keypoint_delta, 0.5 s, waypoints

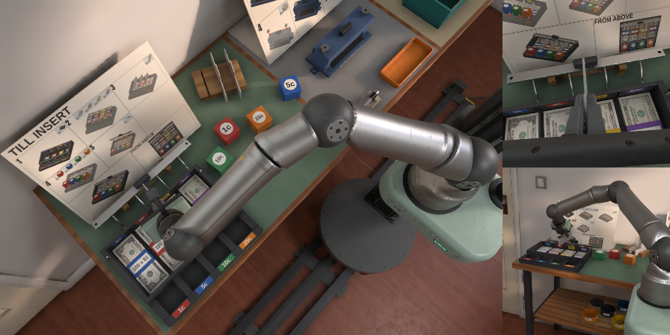R -226 918 229, -43 74 52, 77 0 64, 2. Base. Camera 1038, 1 94 33, 100 -1 0

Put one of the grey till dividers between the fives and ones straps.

R466501410493499490484499487 B500500500
